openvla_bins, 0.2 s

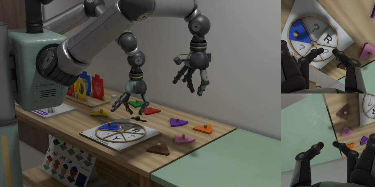R 203 -14 1387, -1 96 29, -51 -25 82, 24, tips 0 -21 145, 23 102 130, 0 20 147, -23 102 130. L -21 78 1657, -2 95 30, 99 5 -12, 23, tips 0 21 145, 23 -102 129, 0 -19 147, -23 -99 133. Base. Camera 664, 0 -96 -29

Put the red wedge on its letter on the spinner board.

127 127 128 128 128 128 48 128 128 128 128 128 128 128 128 128 128 128 128 127 128 128 128 128 128 46 128 128 128 128 128 128 128 128 128 128 128 128 149 104 128
